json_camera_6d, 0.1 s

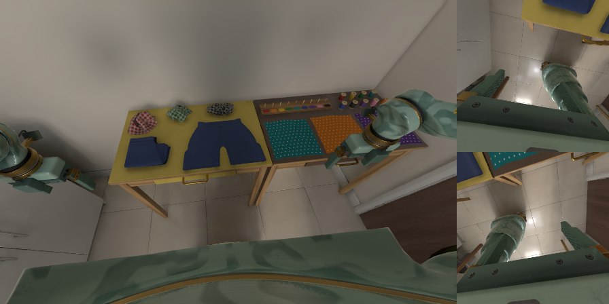R 369 34 527, 0 56 83, 100 -8 6, 110. L -451 100 481, -1 56 83, 100 -8 6, 110. Base. Head -6 56. Camera 1480, 0 -56 -83
{"right": {"position": [0.369, 0.034, 0.527], "rotation": [-0.099, -0.825, 0.556, 0.995, -0.083, 0.055], "gripper": 0.110}, "left": {"position": [-0.451, 0.100, 0.481], "rotation": [-0.099, -0.827, 0.553, 0.995, -0.079, 0.060], "gripper": 0.110}, "base": [0.000, 0.000, 0.000], "head": [-0.099, 0.978]}

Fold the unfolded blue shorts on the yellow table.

{"right": {"position": [0.368, 0.034, 0.527], "rotation": [-0.099, -0.825, 0.557, 0.995, -0.083, 0.054], "gripper": 0.110}, "left": {"position": [-0.451, 0.100, 0.482], "rotation": [-0.099, -0.827, 0.554, 0.995, -0.080, 0.059], "gripper": 0.110}, "base": [0.021, 0.013, 0.000], "head": [-0.099, 0.978]}
